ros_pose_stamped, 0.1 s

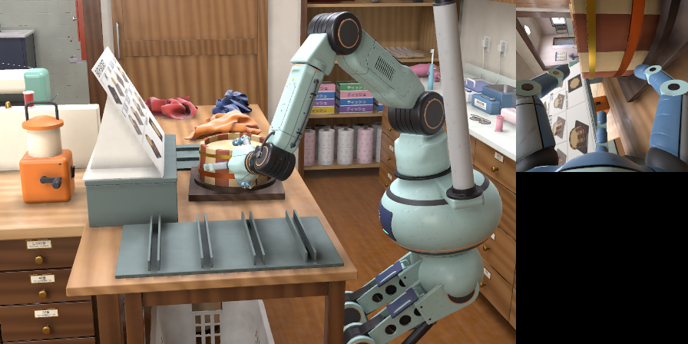R 476 97 108, 45 -85 -27, 34 45 -83, 104, tips 0 -60 146, 52 30 146, -52 30 146. Base. Camera 430 1839 633, -2 -95 -30, -100 2 0
pose: {position: {x: 0.4759, y: 0.0971, z: 0.1079}, orientation: {x: 0.020, y: 0.798, z: -0.526, w: 0.295}}
gripper: {position: 0.1037}
thumb: {thumb_x: 0.0000, thumb_y: -0.0597, thumb_z: 0.1464}
index: {index_x: 0.0519, index_y: 0.0296, index_z: 0.1464}
middle: {middle_x: -0.0521, middle_y: 0.0301, middle_z: 0.1462}
base: {forward: 0.0000, left: 0.0000, turn_left: 0.000}

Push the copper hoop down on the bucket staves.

pose: {position: {x: 0.4756, y: 0.0957, z: 0.1139}, orientation: {x: 0.020, y: 0.798, z: -0.526, w: 0.295}}
gripper: {position: 0.1033}
thumb: {thumb_x: 0.0000, thumb_y: -0.0601, thumb_z: 0.1465}
index: {index_x: 0.0515, index_y: 0.0295, index_z: 0.1461}
middle: {middle_x: -0.0524, middle_y: 0.0302, middle_z: 0.1462}
base: {forward: 0.0001, left: -0.0001, turn_left: 0.000}
